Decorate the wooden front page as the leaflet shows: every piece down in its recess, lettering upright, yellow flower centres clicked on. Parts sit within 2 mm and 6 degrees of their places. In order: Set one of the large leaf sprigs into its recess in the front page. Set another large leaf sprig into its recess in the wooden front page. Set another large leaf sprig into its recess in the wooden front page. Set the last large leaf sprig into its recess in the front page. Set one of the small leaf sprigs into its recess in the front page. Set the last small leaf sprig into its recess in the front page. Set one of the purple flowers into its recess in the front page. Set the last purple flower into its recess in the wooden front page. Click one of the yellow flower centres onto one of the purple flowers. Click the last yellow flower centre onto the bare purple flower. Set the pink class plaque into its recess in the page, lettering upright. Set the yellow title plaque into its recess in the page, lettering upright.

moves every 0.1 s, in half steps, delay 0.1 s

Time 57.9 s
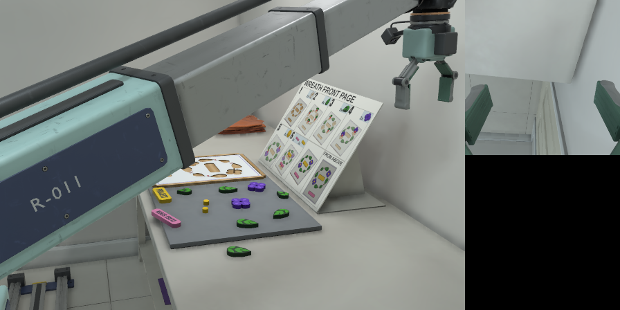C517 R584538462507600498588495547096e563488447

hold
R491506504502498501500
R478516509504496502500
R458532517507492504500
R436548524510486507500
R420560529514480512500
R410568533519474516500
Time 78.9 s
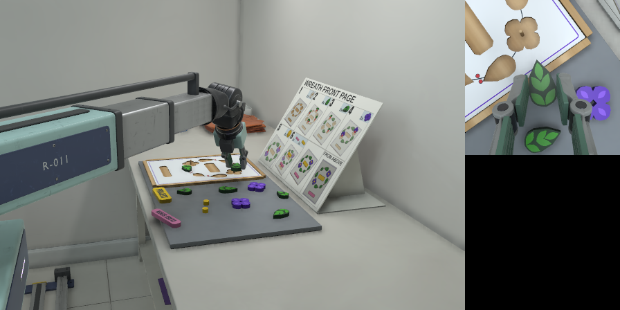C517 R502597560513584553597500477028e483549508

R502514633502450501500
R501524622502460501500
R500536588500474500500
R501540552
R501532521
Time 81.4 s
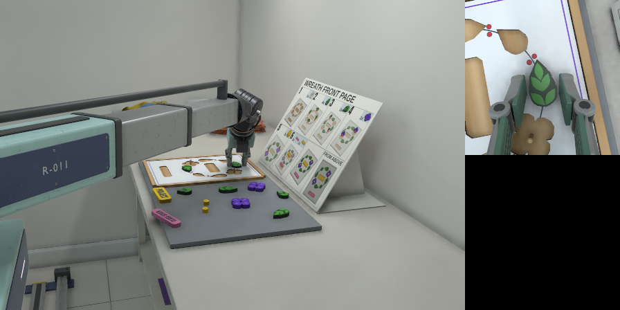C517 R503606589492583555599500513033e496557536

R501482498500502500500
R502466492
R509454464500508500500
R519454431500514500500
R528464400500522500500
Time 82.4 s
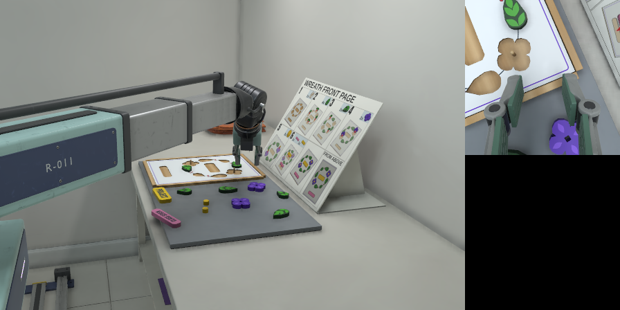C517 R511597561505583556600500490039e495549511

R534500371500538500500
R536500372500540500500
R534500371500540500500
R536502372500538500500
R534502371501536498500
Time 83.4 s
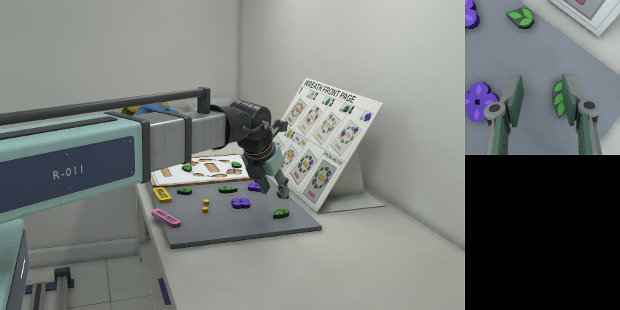C517 R525598509531583547583500444039e490550465

R509520469
hold
hold
hold
hold
R509512513
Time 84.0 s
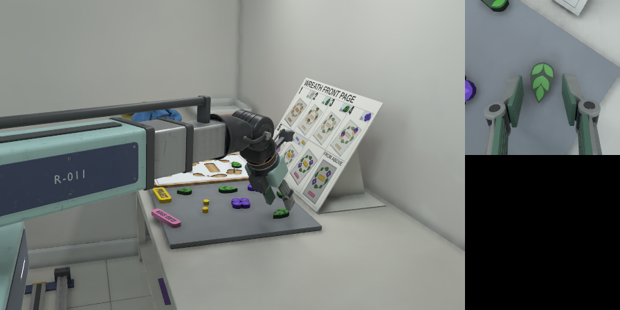C517 R526601503533583546581500441039e491553458

R516524526
R518532527
R512528520
R505518507
hold
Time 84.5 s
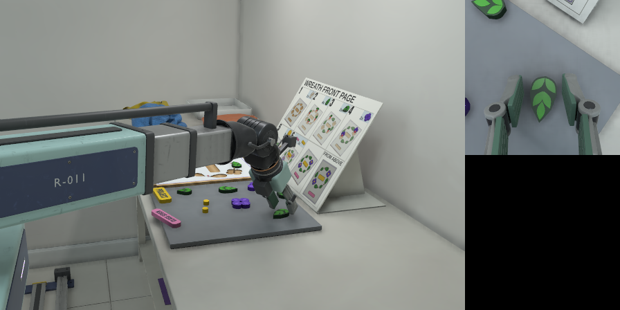C517 R529606507533583546581500441039e493557462

R500504500
hold
R500500500500502500487
hold
hold
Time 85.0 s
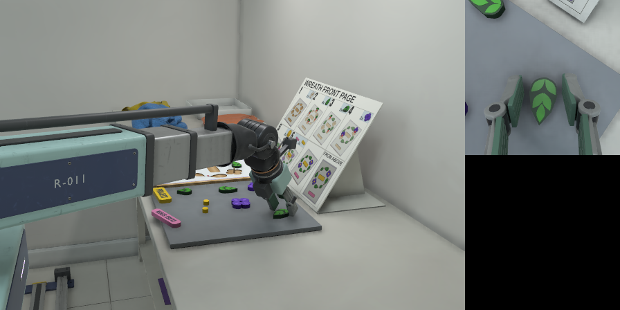C517 R529607507533583545580500440034e493558462

hold
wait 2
R499480502
R495462511500502500500
R477448537500506500500
R458452570500514500500
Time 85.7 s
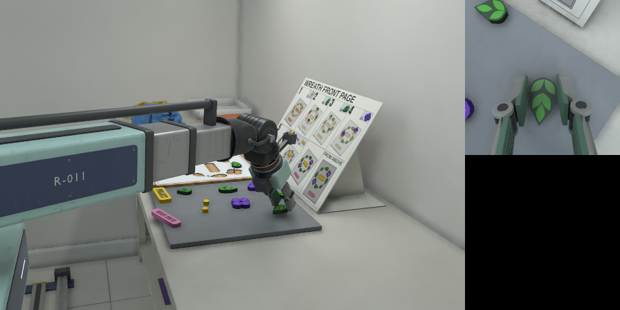C517 R529603508534583545580500440028e493555463

R440464602500520500500
R430478617500526500500
R426490624500530500500
R425496626500532500500
R425498626501534498500
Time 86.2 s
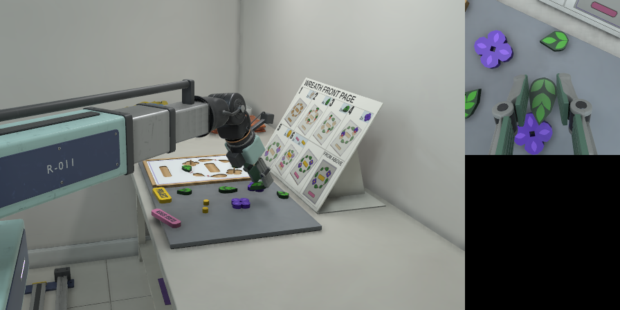C517 R516597529541583539569500427028e481549483

R425500626501534498500
R425502626502532501500
R425506626502530501500
R429512619502526501500
R434522608500520500500
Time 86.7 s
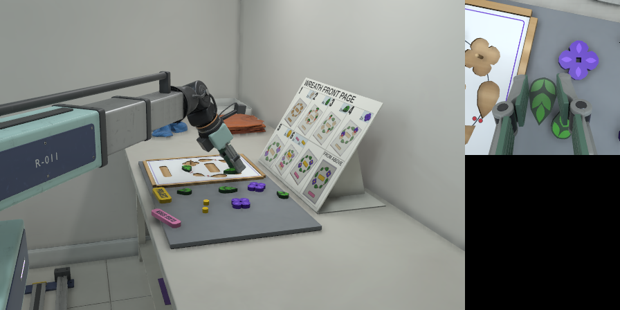C517 R500597556549582529550500413028e465550513

R454534578500512500500
R472542546
R488534519
hold
R500504500500500500500
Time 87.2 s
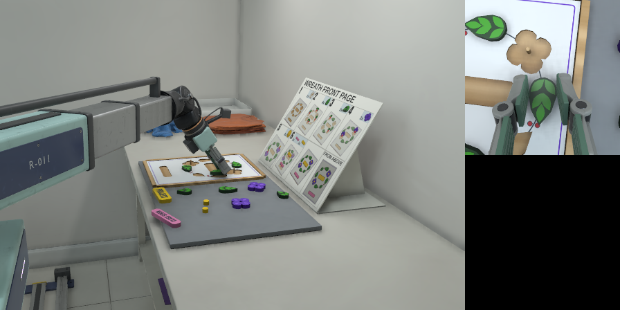C517 R492604569551582525543500410028e456556531

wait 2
R500500500
R500502500
R500504500
R500508500
R500510500
R500510500
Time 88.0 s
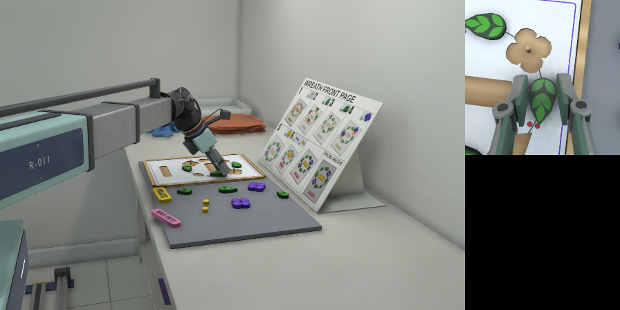C517 R492605569551582525543500410028e456556531

hold
R500504500
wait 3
R500502500500500500504
hold
hold
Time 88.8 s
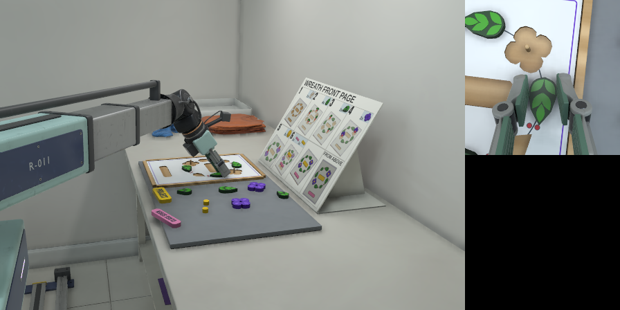C517 R492606569551582525543500410028e456558531

hold
R500498500
R500484500500502500500
R500468496
R498452472500508500500
R495448444500514500500
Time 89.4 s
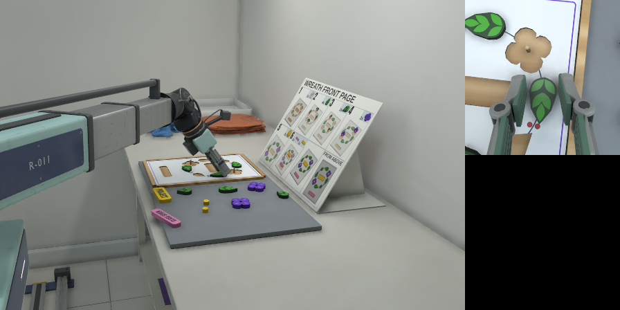C517 R492604568551582524543500410032e456556531

R492460413500524500500
R491478394500528500506
R491498390500528500500
R492510397500526500500
R494520423498518499500
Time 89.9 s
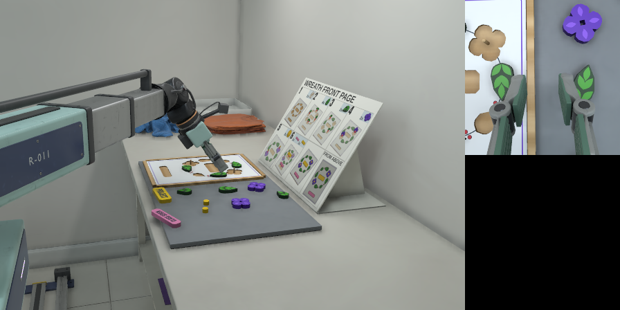C517 R491597552554582517529500404032e453550518

R496526451498512499500
R498522477
R498514490500504500500
R499504497
hold
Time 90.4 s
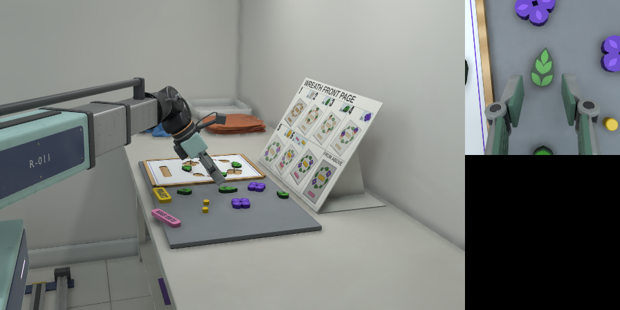C517 R490601541556582511520500402038e451553511

hold
R516512504
R529524508
R534532508
R523528507
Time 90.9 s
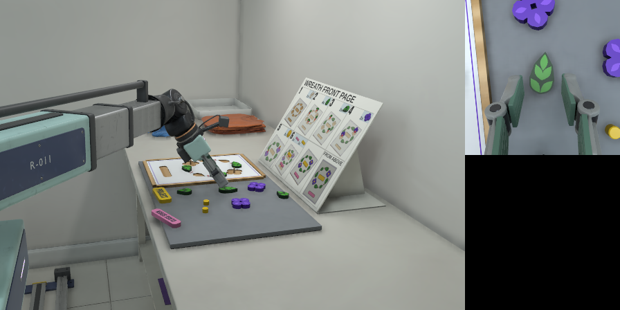C517 R493603542556582511519500402038e453555511

R510518503
hold
hold
hold
R500502500500500500487
hold
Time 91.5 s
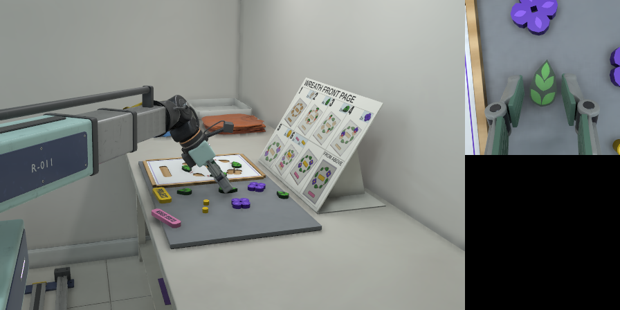C517 R495606542556582511520500402038e455558512

hold
hold
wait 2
R500482500
R498464508
R492450534500496500500
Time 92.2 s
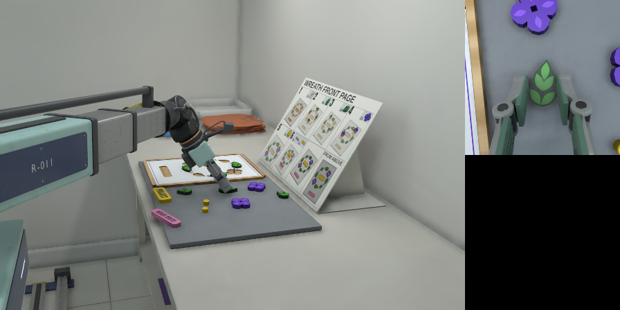C517 R495606542556582511520500402028e455558512

R482450567500492500500
R473462598500488500500
R466476615500486500500
R465488623500484500500
R464494625500482500500
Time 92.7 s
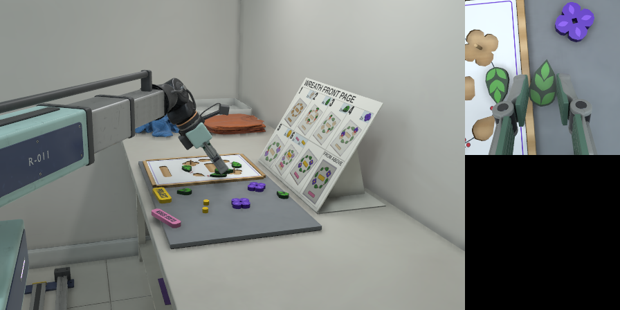C517 R491597556555582514525500403028e453550524

R463498627500480500500
R463500627500480500500
R464502628500482500500
R464506625500484500500
R467516618502486501500
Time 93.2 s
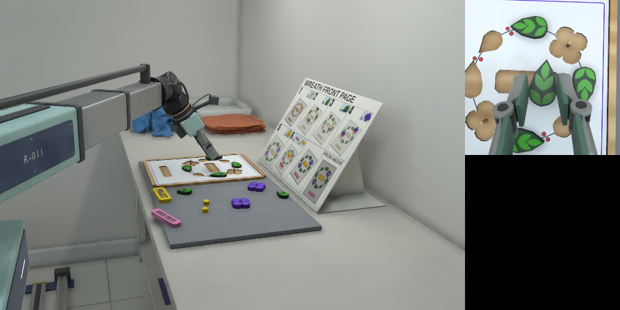C517 R483597582553582521538499407028e448550546

R469526605502488501500
R478536574
R487538543
R496530516
R498516504
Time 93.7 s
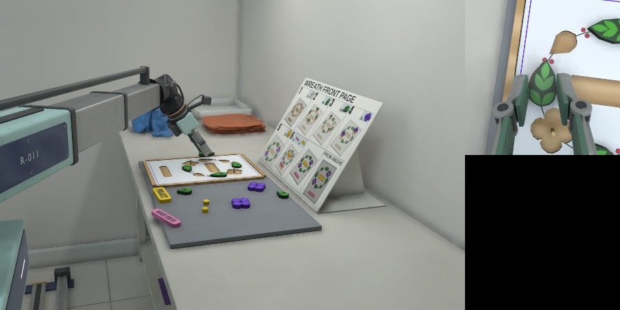C517 R478602602551582525544500410028e444554563

hold
hold
hold
R500502500
R500506500
R500510500
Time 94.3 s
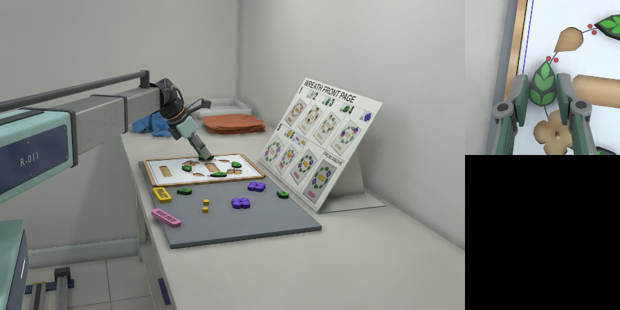C517 R478604603551582525544500410028e444556564

R500512500
hold
R500506500
R500502500
hold
hold
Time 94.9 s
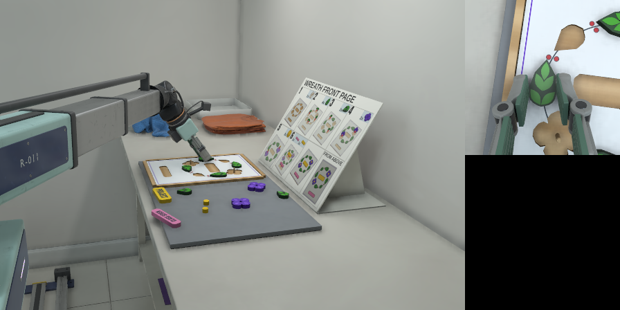C517 R478606603551582525544500410028e444558564

R500502500500500500505
hold
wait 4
R503490499
R504472497500502500500
R517456480500510500500
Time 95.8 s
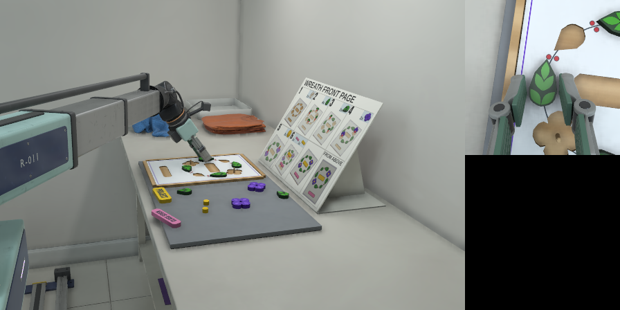C517 R478606603551582525544500410033e444558564

R536450451500520500500
R559458422500534500500
R574472403500544500500
R582486396500554500503
R583494394498560499500
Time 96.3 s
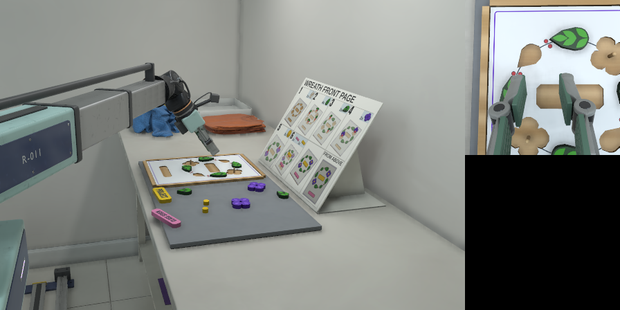C517 R486598592554582517529500404033e450550558

R585498393498566499500
R585498393498568499500
R586500391499570497500
R586500391498568499500
R586502391500566500500
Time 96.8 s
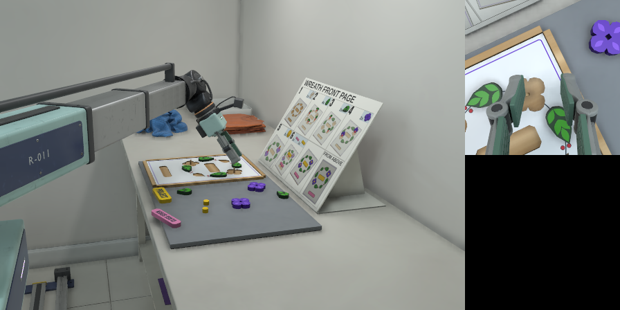C517 R504597569556582491483500401036e464550551

R588500392500564500500
R585504393500558500500
R581510398498550499500
R569518412498538499500
R551524434498528499500
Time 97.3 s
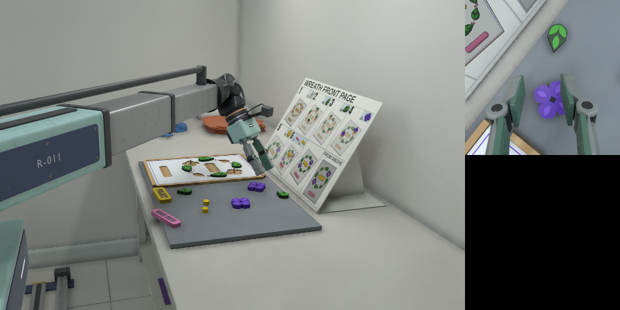C517 R522597547546582467442500418036e485550542

R531522460
R516514481500508500500
R505506494
hold
hold
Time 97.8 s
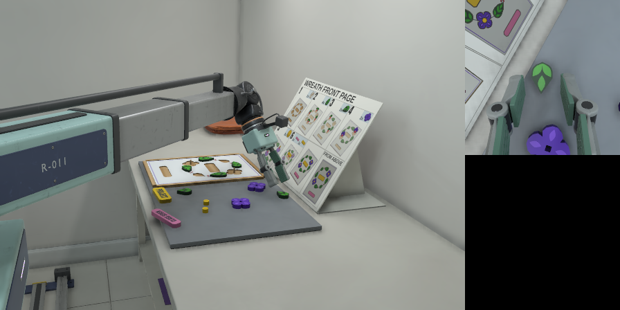C517 R529601538542582461432500427036e494553537

R512514490500502500500
R523526480500504500500
R526534480
R519528485
R507518495500502500500
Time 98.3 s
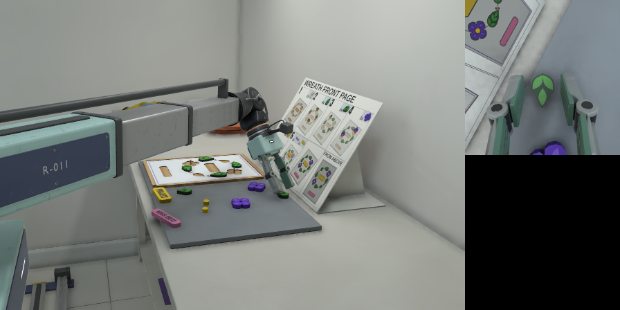C517 R532605535541582461431500428036e496556536

hold
R500504500
hold
R500500500500500500486
R500500500
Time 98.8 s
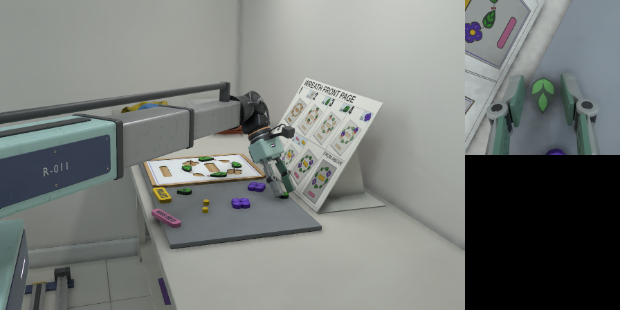C517 R532607535541582460430500428036e497559535

hold
hold
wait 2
R499482502
R494464508500498500500
R480450535500496500500
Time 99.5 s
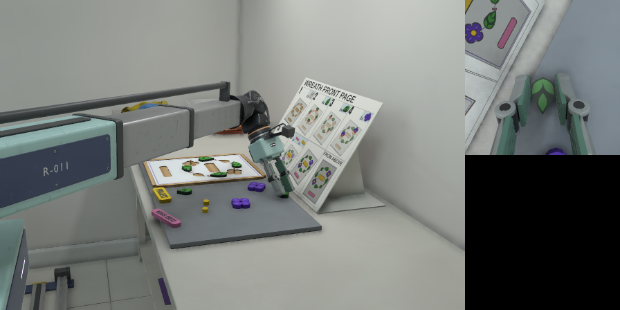C517 R532606535541582460430500428025e497558535

R463450564500492500500
R449462593500488500500
R439476608500486500500
R433488614500484500500
R431494618500482500500
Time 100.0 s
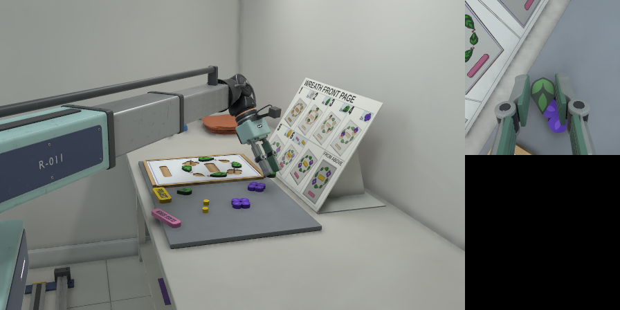C517 R524597550544582463436500424025e490550546

R431498618500480500500
R431500618500478500500
R431500618500480500500
R431502618500480500500
R432504620500482500500
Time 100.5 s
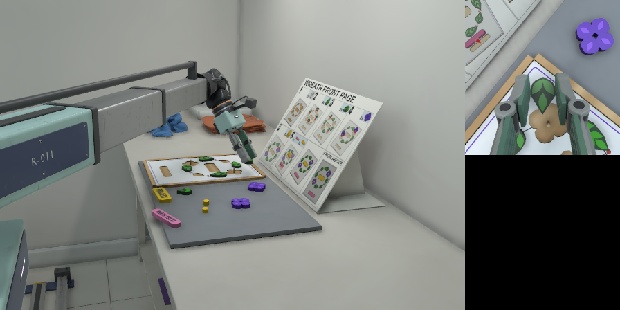C517 R509597575549582470447500415025e475550567

R434508617500482500500
R437514611502486501500
R443524599502488501500
R459534571
R477540542
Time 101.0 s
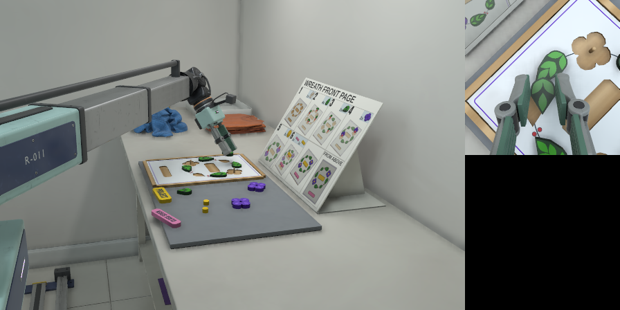C517 R496599598551582475457500410025e462552587

R489532517
hold
hold
hold
hold
hold
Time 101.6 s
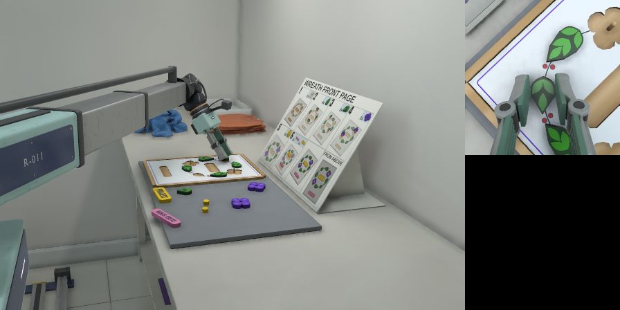C517 R494604602552582476458500409025e459557591

hold
R501500498
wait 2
R503502499
R503504499
R502508501
R500512500
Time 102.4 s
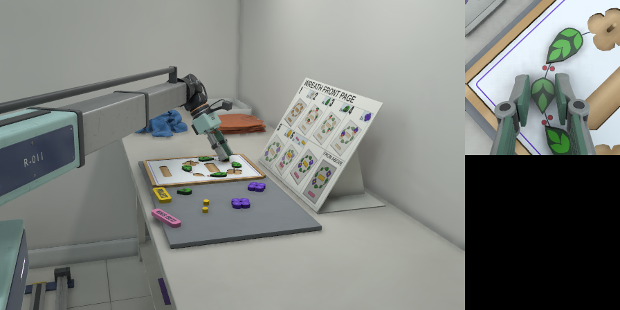C517 R494605602552582476458500409025e459557591

hold
hold
hold
R500500500500500500505
hold
hold
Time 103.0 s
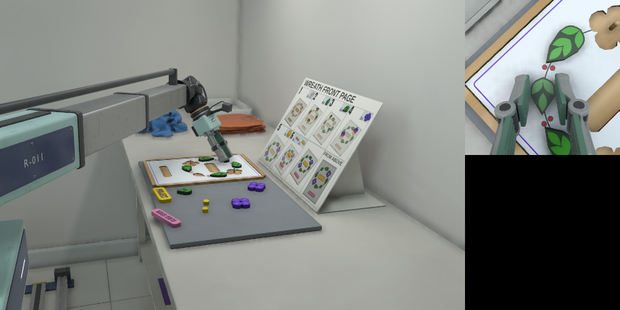C517 R494606602552582476458500409027e459558591

R500500500
R500498500
R499482497
R496464491500498500500
R483452462500492500500
R468454430500486500500
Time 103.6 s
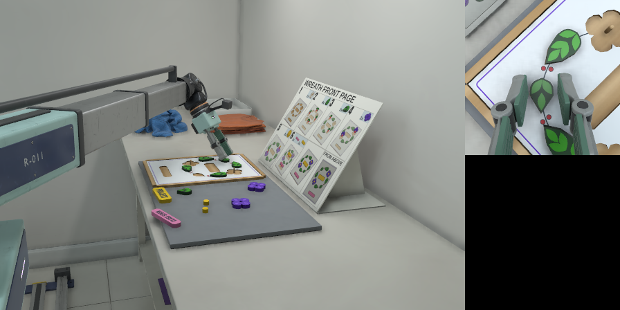C517 R494603601552582476458500409030e459556591

R454466396500480500500
R446478381500476500506
R442490374500472500500
R442496372500468500500
R442498372500466500500
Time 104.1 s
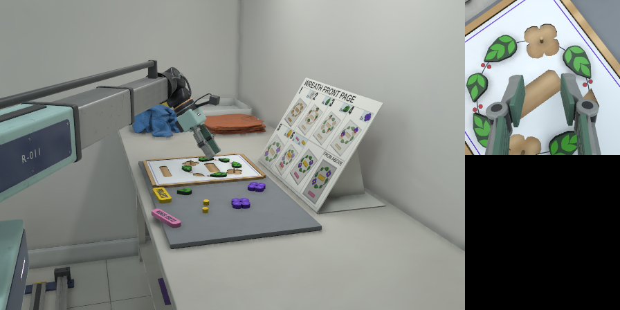C517 R484597579555582485473500404036e449550567

R442500370500466500500
R443500373500468500500
R443504373499470502500
R445508378499474502500
R450514387497478501500
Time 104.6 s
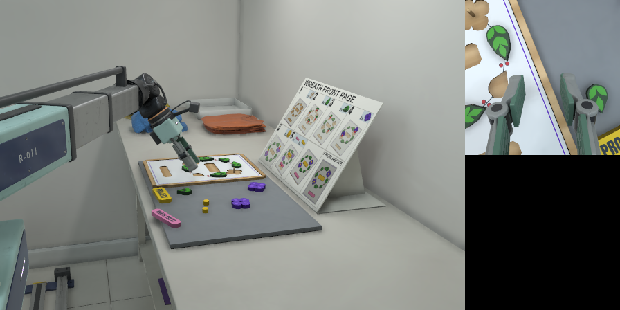C517 R472597552557582498497500400036e436550532

R461520413498484499500
R474524440500490500500
R487520469
hold
hold
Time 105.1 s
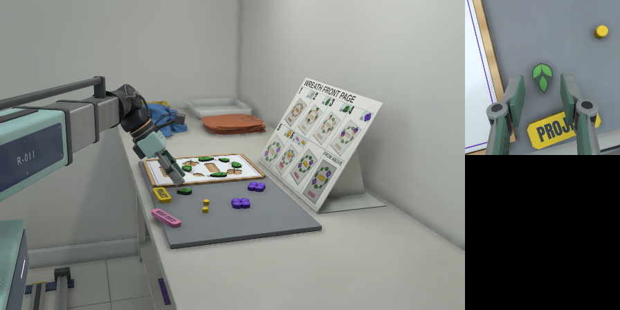C517 R465601537557582504506500400036e429553511

hold
hold
R517514502500498500500
R529526504
R534532504
R523528503
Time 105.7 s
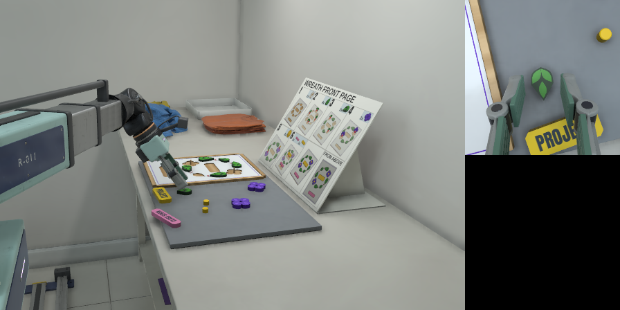C517 R468604537556582504507500400036e431555510

R511518501
hold
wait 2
R500500500500498500487
hold
hold
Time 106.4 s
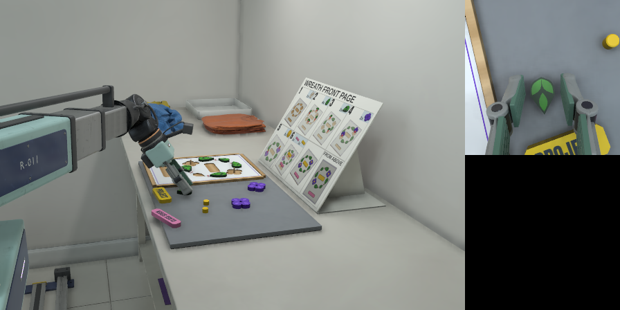C517 R470607538556582504507500400036e433558511

hold
hold
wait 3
R500484500500496500500
R499466502500488500500
R501456512500466500500
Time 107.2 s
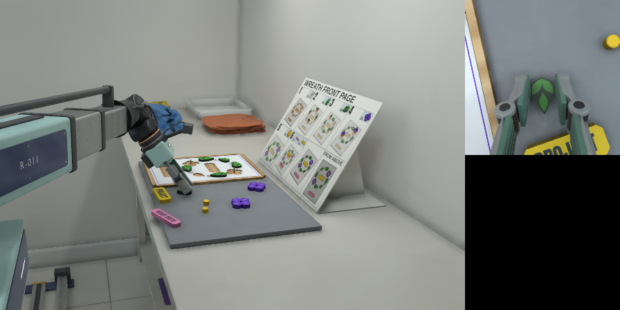C517 R470606538556582505508500400025e434558510

R503458520500442500500
R506468528500424500500
R505476530500416500500
R506486532500414500500
R506490532501414498500
